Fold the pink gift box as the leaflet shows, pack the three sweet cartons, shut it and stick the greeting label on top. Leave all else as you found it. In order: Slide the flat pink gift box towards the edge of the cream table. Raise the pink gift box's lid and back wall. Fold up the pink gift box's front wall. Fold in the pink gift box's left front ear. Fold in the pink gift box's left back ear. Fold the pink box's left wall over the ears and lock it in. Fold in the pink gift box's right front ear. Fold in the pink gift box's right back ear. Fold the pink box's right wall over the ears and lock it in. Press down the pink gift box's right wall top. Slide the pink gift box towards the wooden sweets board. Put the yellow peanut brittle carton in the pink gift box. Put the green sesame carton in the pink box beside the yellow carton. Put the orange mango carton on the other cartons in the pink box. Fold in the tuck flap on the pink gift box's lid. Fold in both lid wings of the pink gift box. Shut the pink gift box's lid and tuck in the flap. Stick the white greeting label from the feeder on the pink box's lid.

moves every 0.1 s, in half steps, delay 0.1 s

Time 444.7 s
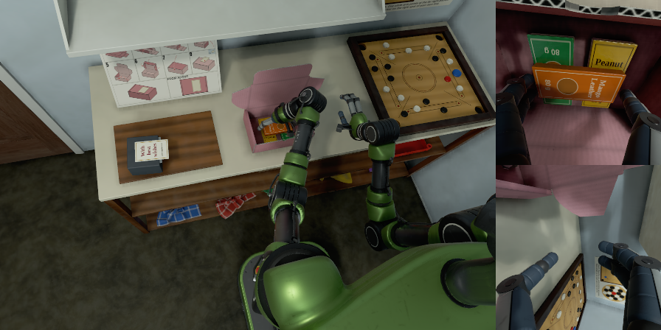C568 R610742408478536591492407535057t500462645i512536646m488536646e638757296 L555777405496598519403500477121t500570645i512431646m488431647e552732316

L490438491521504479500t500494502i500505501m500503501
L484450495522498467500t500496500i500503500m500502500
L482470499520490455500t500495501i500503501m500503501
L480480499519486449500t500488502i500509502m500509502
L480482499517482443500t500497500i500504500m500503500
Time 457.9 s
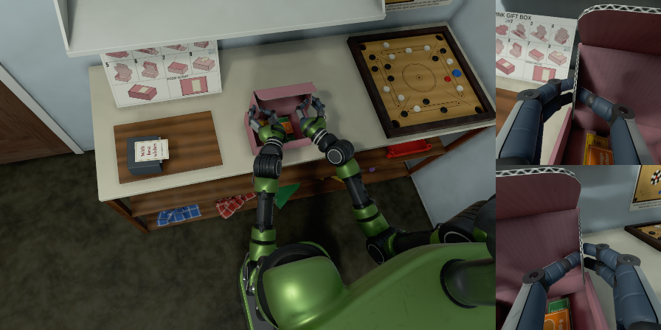C568 R578744411495515599600500506000t500498641i512512644m488512645e639758284 L532744400460515590591499541000t500503640i512488644m488488645e535758259

R510558456508500500500 L508556456508500500500
R510560464506500500500 L506560464506500502500
R507558472504500500500 L503558474504500502500
R505542484 L503542484
R502524492 L502524492500500500500
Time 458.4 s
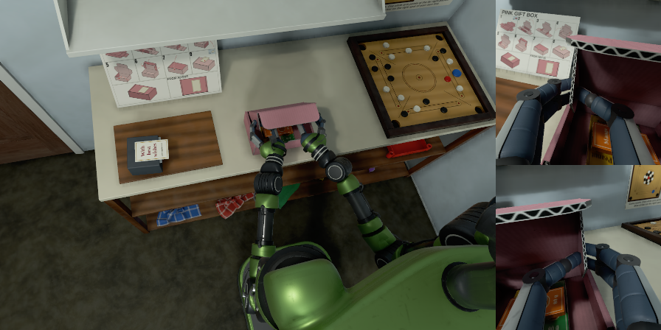C568 R580755402495508600600501505000t500498640i512512644m488512645e645758274 L534755391459509591591498541000t500502641i512488644m488489645e534758247

hold
R500508500498500500500
hold
hold
R500500500500500500500
hold
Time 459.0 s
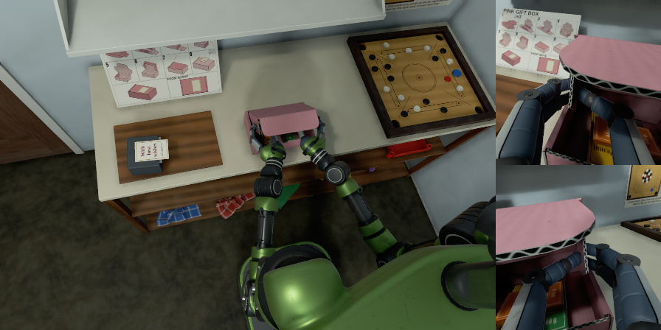C568 R581756402495508600600502505000t500498640i512512644m488512645e645758273 L534756390459508591591498541000t500502641i512488644m488489645e534758247

hold
hold
R500500500500500500500
hold
hold
hold
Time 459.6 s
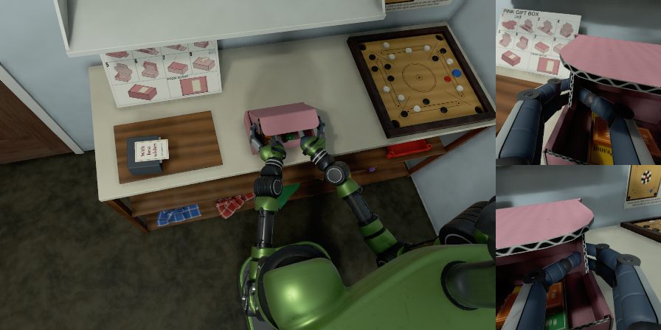C568 R581756402495507600600502505000t500498640i512512645m488512645e646758273 L534756391459508591591498541000t500502641i512488645m488489645e534758247

hold
Rt500507497i500492498m500492497
Rt500500501i500499500m500499500
Rt500498500i500501500m500501500
Rt500497500i500502500m500503500
Rt500497499i500503499m500503499
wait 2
Rt500499500
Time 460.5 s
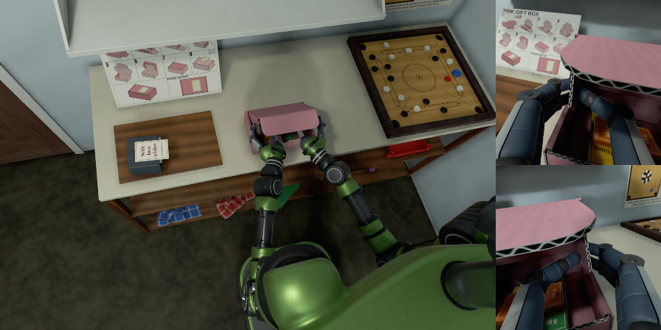C568 R581756402495507600600502505006t500494641i512517645m488517646e645758273 L534756391459508591591498541000t500502641i512488644m488489645e534758247

R507500480498500500500t500491503i500504501m500503500
R517504451t500488504i500506502m500504501 Lt500486491i500515494
R530504431t500488504i500507502m500504501
R539500434t500492502i500503501m500503500
R557490449498500500500t500492501i500502500m500503500
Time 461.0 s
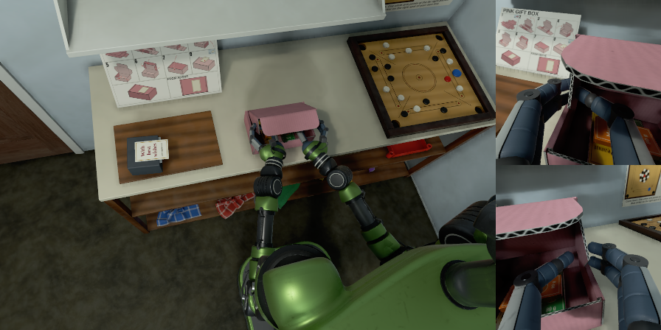C568 R583757396495509600600502505021t500484644i512522646m488521646e649758268 L534756391459508591591498541000t500502640i512488644m488488645e534758247

R574484462i500499500m500502500
R575474474494500502500t500493500i500503500m500504500
R561466485488502505500t500496500m500503500
R542460496484504507500t500494500i500505500m500505500
R528460501480506509500
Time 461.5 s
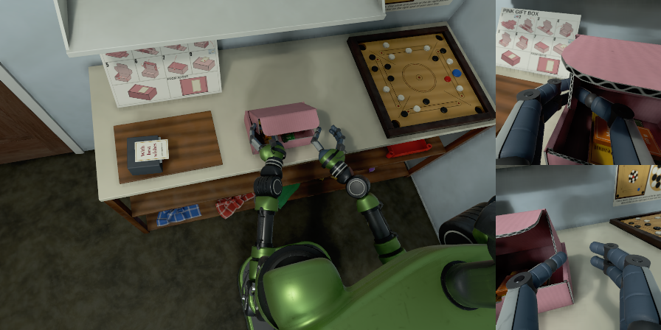C568 R596753388495512599600503505034t500474645i512525646m488525646e653755256 L534756391459508591591498541000t500502640i512488645m488488645e534758247

R520460505478506509500t500494500i500505500m500505500
R514460505478506509500
R512462507478506507500t500495500i500506500m500506500
R508464506478506507500m500504500
R502464506476506507500t500495500i500506500m500506500
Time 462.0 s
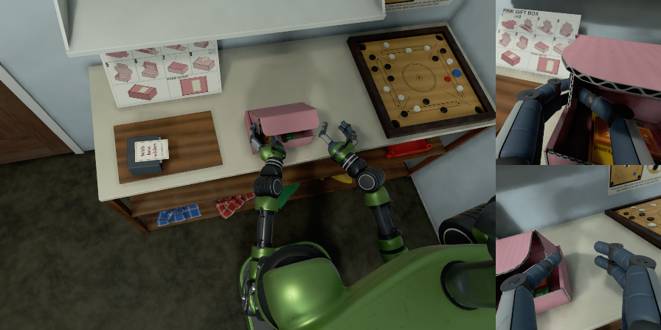C568 R601745389497528596600509500047t500467645i512531646m488531647e650756259 L534756391459508591591498541000t500502640i512488645m488488645e534758247

R498466506476506507500
R492468506474508507500t500494500i500506500m500506500
R488468505474508507500i500504500m500504500
R482470505474510507500t500494500i500505500m500505500
R476472503472510507500i500504500m500504500
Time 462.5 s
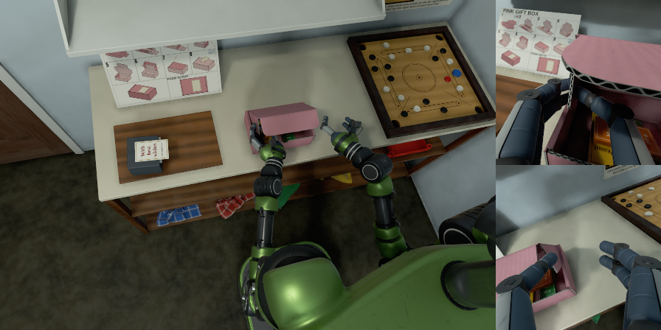C568 R600739391500545589599513493061t500460645i512539646m488538647e646758270 L534756391459508591591498541000t500502640i512488645m488488645e534758247

R470476502472510505500t500495500i500506500m500506500
R468476502470510504500
R462478504470512504500t500495500i500506500m500506500
R458480504468512504500i500504500
R456484504468514502500t500494500i500505500m500505500
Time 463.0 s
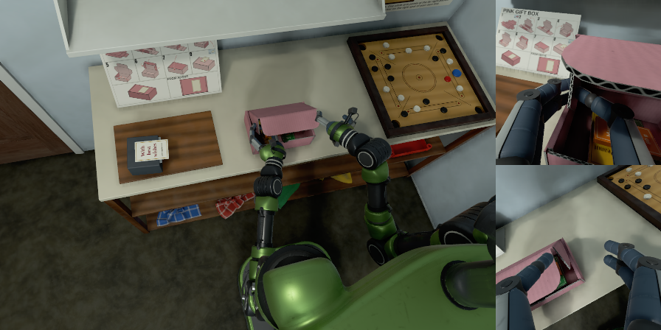C568 R593734391505564576597514482076t500453645i512546646m488546647e636758291 L534756391459508591591498541000t500502640i512488645m488488645e534758247

R454486504466512502500
R452488504466514502500t500494500i500505500m500505500
R452488504466514502500i500504500m500504500
R450490503466514502500t500495500i500506500m500506500 Li500514495m500516492
R452490504466514500500
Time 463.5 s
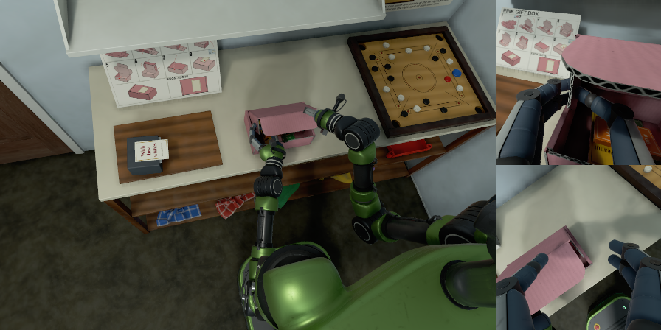C568 R584732392511580559595509470088t500447645i512551647m488552647e626753305 L534756391459508591591498541000t500502640i512488644m488488645e534758247

R452492506466514500500t500495500i500506500m500506500
R454492506466514500500
R454492504468512502500t500494500i500505500m500505500
R456492504468512502500i500504500m500504500
R458492504470512500500t500494500i500505500m500505500
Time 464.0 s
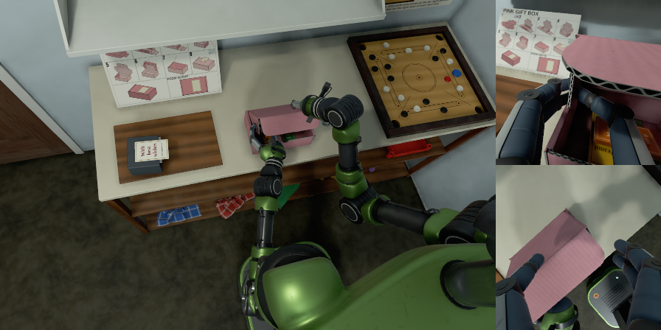C568 R574731392516592536591500459101t500440645i512559647m488559647e614745319 L534756391459508591591498541000t500502640i512488645m488488645e534758247

R460492504470512500500i500504500m500504500
R462492504472512501500t500495500i500506500m500506500
R464492504474512501500i500504500m500504500
R466492502474510501500t500495501i500505500m500505500
R466494502474510501500t500497500
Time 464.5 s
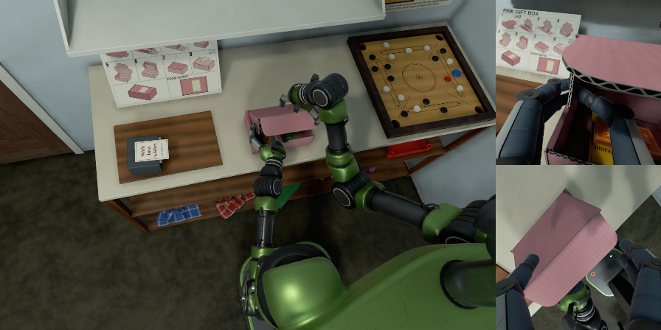C568 R565730392519597514587490452116t500433645i512566647m488566647e605736328 L534756391459508591591498541000t500502640i512488645m488488645e534758247

R466494502476510501500t500495500i500505500m500505500
R466496502476510501500
R464508500478508501500t500496500i500504500m500504500
R458532500482508503500
R464554498486506501500
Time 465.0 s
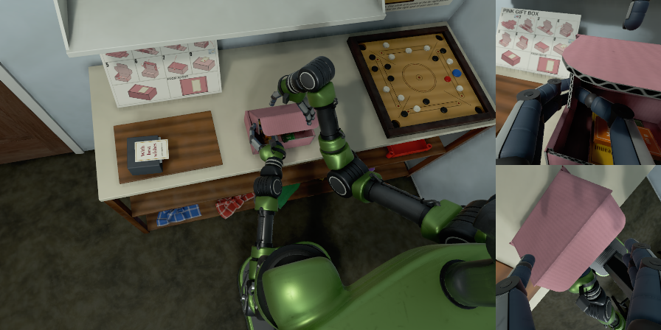C568 R557729392520598495584480449126t500427645i512573647m488573647e600728335 L534756391459508591591498541000t500502640i512488645m488488645e534758247

R476566497
R490556497
R498534498
R500514498
hold
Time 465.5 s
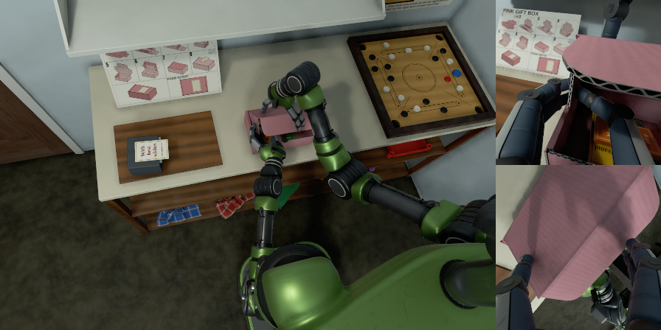C568 R552740392520597488582477448126t500425645i512574647m488574647e600730333 L534756391459508591591498541000t500502640i512488645m488488645e534758247

hold
hold
L502498498500500500500
hold
hold
L502500498
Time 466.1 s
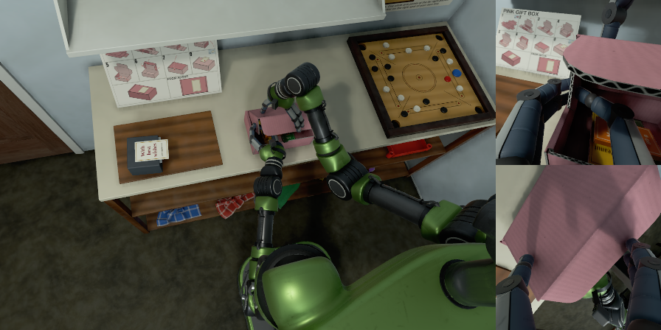C568 R552741392519597488582477448126t500425645i512574647m488574647e600730333 L534756391459508591591498541000t500502640i512488645m488488645e534758247

L502498498500500500500
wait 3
Lt500487492i500513495
Lt500494497i500506498m500508497
Lt500501500i500500501m500499500
Lt500502500i500498500m500498500
Lt500503500i500497500m500497500
Rt500499500 Lt500503500i500497499m500497499
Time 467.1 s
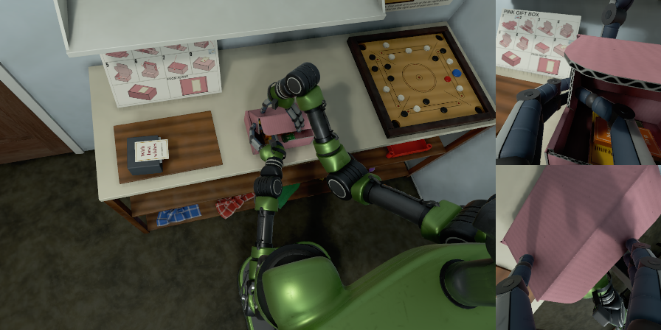C568 R552741392519597488582477448126t500425645i512574647m488574647e600730333 L534756391459508591591498541001t500504641i512486646m488486646e534758247

hold
hold
hold
Rt500501500 L503500482t500509502i500496500m500498500
L504504456498500500500t500510503i500495501
